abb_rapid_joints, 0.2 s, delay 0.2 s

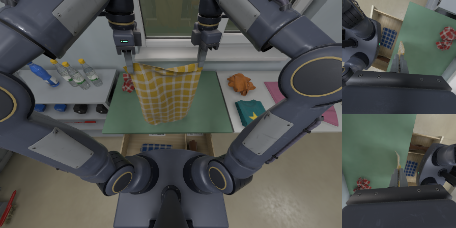R joints -19 25 14 63 -22 108 -75, 442 -117 1186, -10 -2 -99, -96 -25 10, 2. L joints -32 16 0 70 -20 114 -46, 373 142 1216, -13 11 -99, 96 26 -10, 2. Torso joints 485. Base. Head 0 60. Camera 39 0 1482, 50 0 -87, 0 -100 0
T_ROB_R: MoveAbsJ [-19.4,25.3,13.9,62.7,-21.8,108.3,-75.0], vmax, fine, tool0;
T_ROB_R: g_MoveTo 2.4;
T_ROB_L: MoveAbsJ [-32.4,15.8,0.2,70.1,-19.5,114.2,-46.1], vmax, fine, tool0;
T_ROB_L: g_MoveTo 1.9;
Set_torso [485.1];
Set_base [0.0,0.0,0.0];
Set_head [0.0,60.2];

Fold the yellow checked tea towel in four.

T_ROB_R: MoveAbsJ [-17.3,26.2,13.5,58.9,-24.9,100.3,-79.4], vmax, fine, tool0;
T_ROB_R: g_MoveTo 0.0;
T_ROB_L: MoveAbsJ [-34.8,21.7,0.2,63.9,-29.1,110.8,-46.0], vmax, fine, tool0;
T_ROB_L: g_MoveTo 0.5;
Set_base [-0.2,0.0,0.0];
